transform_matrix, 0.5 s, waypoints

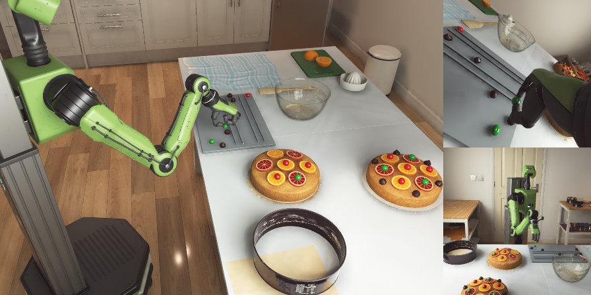R 554 -273 77, -2 1 -100, 88 -47 -2, 6, tips 18 31 107, 18 61 108, 6 43 67, -10 41 60. Base. Camera -259 -1182 907, 52 60 -61, 75 -66 0
matrix: 0.466 0.885 -0.015 0.554 0.885 -0.466 0.010 -0.273 0.002 -0.018 -1.000 0.077; gripper: 0.006; thumb: 0.018 0.031 0.107; index: 0.018 0.061 0.108; middle: 0.006 0.043 0.067; ring: -0.010 0.041 0.060
base: 0.000 0.000 0.000

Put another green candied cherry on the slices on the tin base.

matrix: 0.554 0.815 -0.171 0.610 0.807 -0.576 -0.133 -0.453 -0.207 -0.065 -0.976 0.101; gripper: 0.000; thumb: 0.018 0.033 0.105; index: 0.019 0.057 0.107
